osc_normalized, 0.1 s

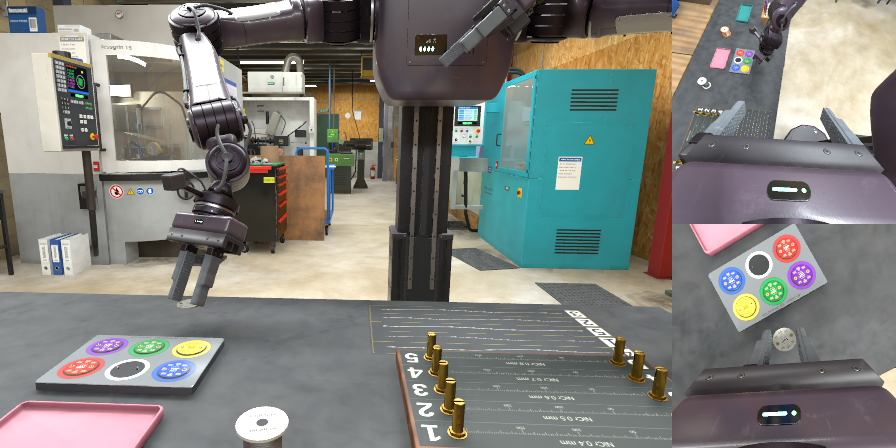R 476 -429 55, 44 -20 -87, -41 -91 0, 35. L 304 -17 428, 5 -73 -68, -100 -6 -1, 110. Camera 1062 -185 277, -98 -4 -19, -4 100 1

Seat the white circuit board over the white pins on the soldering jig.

[0.150, -0.019, -0.004, -0.011, 0.001, -0.019, 0.46, 0.005, 0.002, -0.001, 0.000, 0.000, 0.000, -1.00]
